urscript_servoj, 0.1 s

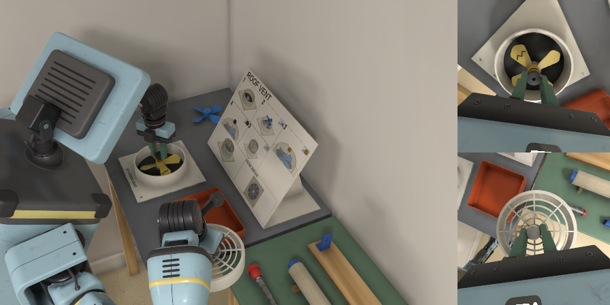R joints 123 82 -61 139 -78 87 -150, 378 -292 183, 37 23 -90, 50 -86 -1, 27. L joints 123 45 -86 114 -85 94 -77, 463 191 72, -1 -1 -100, 56 -83 0, 26. Torso joints 366. Base. Camera 46 -972 1118, 38 66 -65, 86 -50 -1
servoj([2.1407, 1.4305, -1.0627, 2.4332, -1.3538, 1.5215, -2.6177]) # right
rq_move(193) # right
servoj([2.1509, 0.7931, -1.5060, 1.9893, -1.4809, 1.6436, -1.3445]) # left
rq_move(195) # left
set_torso([0.366])
set_base([0.000, 0.000, 0.0000])

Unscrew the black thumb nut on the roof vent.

servoj([2.1505, 1.4235, -1.0552, 2.4295, -1.3457, 1.5316, -2.6126]) # right
rq_move(218) # right
servoj([2.1822, 0.7922, -1.5315, 1.9853, -1.4659, 1.6433, -0.8853]) # left
rq_move(220) # left
set_torso([0.363])
